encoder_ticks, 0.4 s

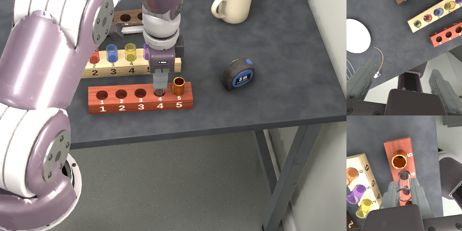R joints -12 63 30 59 1 28 63, 509 -93 88, 0 1 -100, -79 -62 -1, 24. L joints -6 20 23 108 0 29 6, 410 153 302, 0 0 -100, 0 -100 0, 94. Torso joints 821. Camera -140 -508 1051, 50 29 -82, 54 -84 3
1912,2763,2387,2724,2055,2362,2768,24,1980,2276,2310,3275,2048,2380,2116,94,821

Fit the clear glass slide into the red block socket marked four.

1911,2809,2378,2691,2055,2356,2768,16,1980,2276,2310,3275,2048,2380,2116,94,821
